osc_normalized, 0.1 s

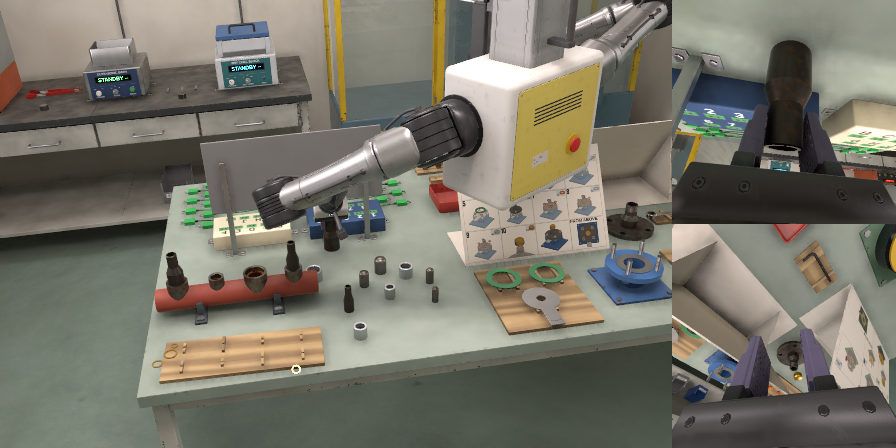R 299 -420 338, 0 0 -100, 52 -85 0, 34. L 536 139 88, 43 -25 -87, 50 86 0, 33. Base. Camera -836 1116 1045, 70 -51 -50, -61 -79 -6

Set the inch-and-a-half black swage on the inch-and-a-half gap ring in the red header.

[0.000, 0.000, 0.000, 0.000, 0.000, 0.000, 0.28, 0.000, 0.005, 0.037, 0.000, 0.000, 0.000, 0.50, 0.000, 0.000, 0.000]
